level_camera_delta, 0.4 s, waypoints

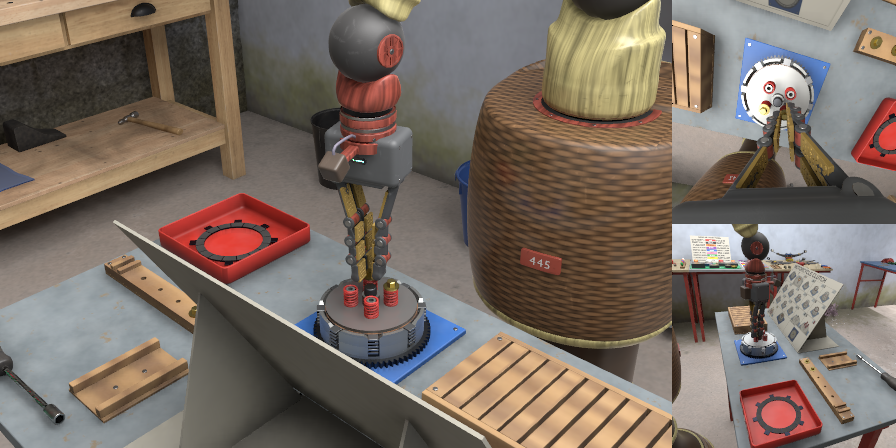R 26 524 839, 0 100 0, -89 0 46, 8. Camera 620, -2 49 87, 100 3 0

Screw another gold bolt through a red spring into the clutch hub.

R500497500500500500509
